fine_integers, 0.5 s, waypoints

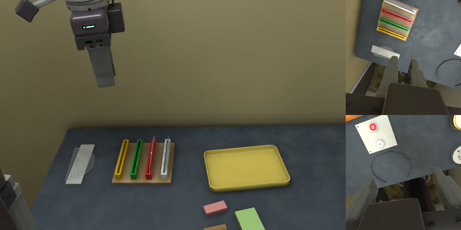R 413 32 256, 0 0 -100, 0 -100 0, 94. L 389 398 256, 1 3 -100, 29 -96 -2, 20. Camera 617 -87 552, -19 78 -60, 98 19 -7
41285,3176,25554,31397,16,-23,9400,38872,39820,25596,-30828,-4630,-236,1999

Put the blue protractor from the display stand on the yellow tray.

41256,3142,25556,31406,14,-15,9400,41846,41657,18934,-27845,-12942,-909,1999
